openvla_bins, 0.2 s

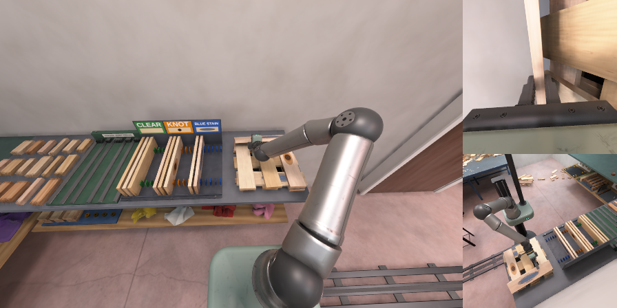R 126 -78 914, -7 -33 94, 4 94 33, 15. Base. Camera 739, 0 -67 -74

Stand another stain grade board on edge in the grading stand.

125 121 119 106 126 123 0 128 128 128
